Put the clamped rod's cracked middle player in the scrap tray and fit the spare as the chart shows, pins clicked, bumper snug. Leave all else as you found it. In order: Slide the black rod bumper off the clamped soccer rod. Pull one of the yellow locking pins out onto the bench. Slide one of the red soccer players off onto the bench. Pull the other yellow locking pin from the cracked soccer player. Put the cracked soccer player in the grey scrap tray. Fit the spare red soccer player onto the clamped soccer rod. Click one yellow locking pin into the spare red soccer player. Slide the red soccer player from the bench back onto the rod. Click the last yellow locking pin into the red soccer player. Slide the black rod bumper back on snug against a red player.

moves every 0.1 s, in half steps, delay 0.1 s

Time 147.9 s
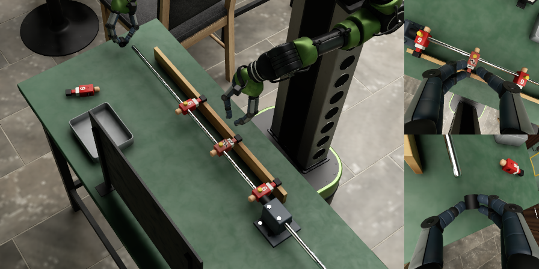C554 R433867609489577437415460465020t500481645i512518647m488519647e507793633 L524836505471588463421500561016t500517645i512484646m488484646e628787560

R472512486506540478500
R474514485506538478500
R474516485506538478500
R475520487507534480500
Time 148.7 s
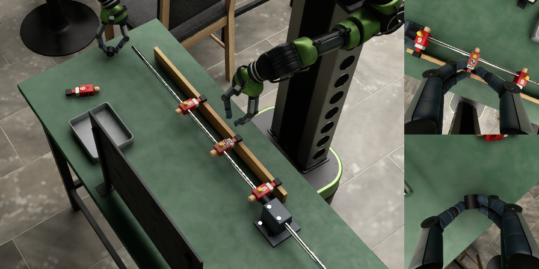C554 R424874605485584449402483500020t500481645i512518646m488519646e493788632 L524836505471588463421500561016t500517645i512484646m488484646e628787560

Rt500498500i500503500m500502500
Rt500497500i500504500m500503500
Rt500496500i500504500m500504500
Rt500492500i500507500m500506500
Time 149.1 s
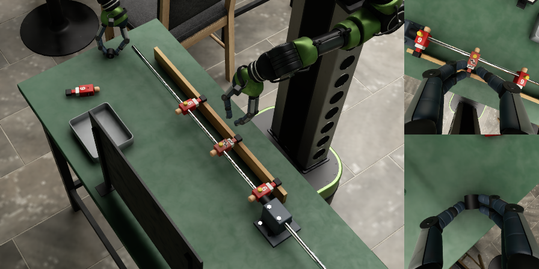C554 R424876605485585449401483501025t500479645i512521646m488521647e492787632 L524836505471588463421500561016t500517645i512484646m488484646e628787560

Rt500491500i500505500
Rt500491500
Rt500493501
Rt500494501
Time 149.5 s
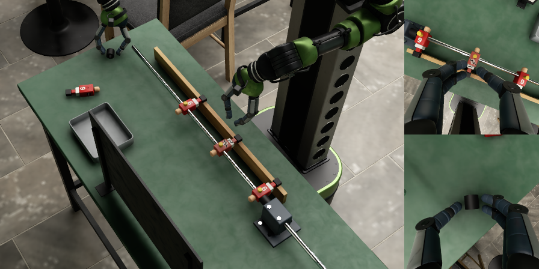C554 R424876605485585449401483501037t500473645i512526646m488526647e492787632 L524836505471588463421500561016t500517645i512484646m488484646e628787560

hold
Rt500496501
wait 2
R505480507500502504500t500497501 L488506512506496498500
R508456509499504507500t500498501 L471512528511492495500
R516420506498512512500t500501501 L449522548518484490500
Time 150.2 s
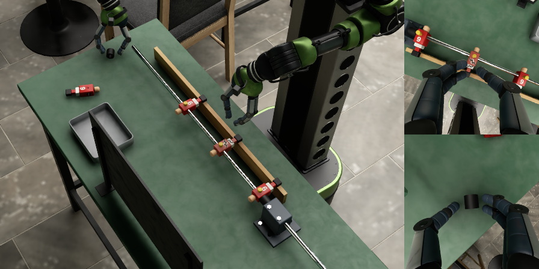C554 R424874605484584449402482501042t500468646i512527646m488527647e493787632 L523837506472589464420500560016t500517645i512484646m488484646e628787559

R527398497498520510500t500503500 L433530563523480488500
R542398480496532506500t500504500 L422536572529476486500
R552414465494538501500t500502499i500501500m500501500 L417538576531476485500
R560444453492540492500 L414538578532476484500
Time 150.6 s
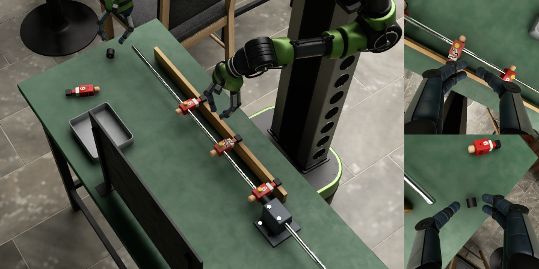C554 R428859604473583451404478514039t500471646i512527646m488527647e509793632 L512842516483595474414498550016t500517645i512484646m488484646e622792547

R562466447492540486500 L414538580532476484500
R562482446492540482500 L416536579532476484500
R562490446494540481500i500501500 L423534574529476486500
R562492447495540483500 L436526560524480490500
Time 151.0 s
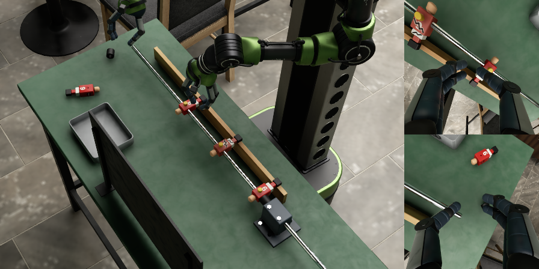C554 R438853596469584455408486538039t500471645i512528647m488528647e524796631 L497849530495599490407499537016t500517645i512484646m488484646e604796539

R564494447494540485500t500499500m500501500 L455520543518486492500
R564492447495542489500 L476510525
R566492446494544492500i500501500
R566492446495546493500
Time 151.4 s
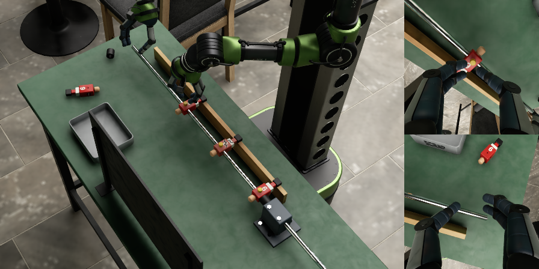C554 R448852587466586462420494559041t500471645i512528647m488528647e537797632 L489853537500600499405501530016t500517645i512484646m488484646e593797538

R564494447495544493500
R556494452495540493500
R546494461495534493500 L500500500
R530496474497522497500
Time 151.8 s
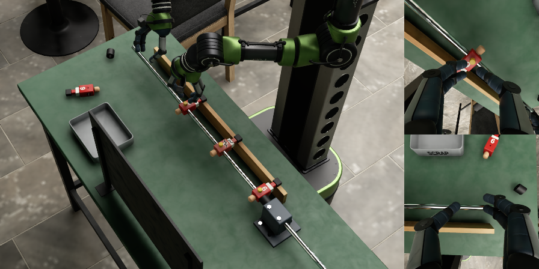C554 R458851578460587470437499578041t500470645i512529647m488529647e550795637 L490853537500600500405500530016t500517645i512484646m488484646e592797538

R516498487497512499500
hold
hold
R503498501
